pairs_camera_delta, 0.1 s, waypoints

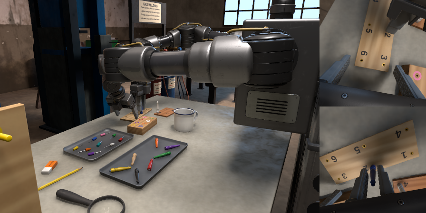R -90 6 1199, 0 96 29, 51 -25 82, 20. L -150 36 1125, 20 67 72, 92 12 -37, 88. Base. Camera 397, 0 -96 -29

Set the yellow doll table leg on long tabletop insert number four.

R: position x=+0 y=-38 z=-12 rotation rx=-0.2 ry=-0.6 rz=-0.2 grip=+6 | L: position x=+0 y=-38 z=-12 rotation rx=-0.1 ry=+0.1 rz=-0.2 | base forward=+0 left=+0 turn_left=+0.0
